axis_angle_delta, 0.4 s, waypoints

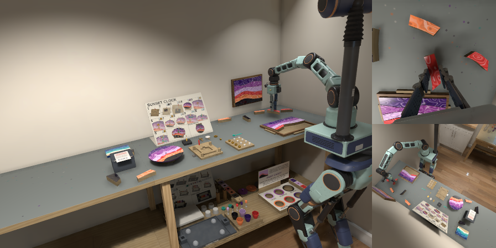R 675 -157 68, 0 0 -100, 27 -96 0, 29. Base. Camera -758 1149 648, 88 -35 -33, -40 -91 -11

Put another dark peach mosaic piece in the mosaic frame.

position: -8.1 0.0 2.9; rotation: 0.00 0.01 -1.00 34.9; gripper: 0.0
base: 0.0 0.0 0.0
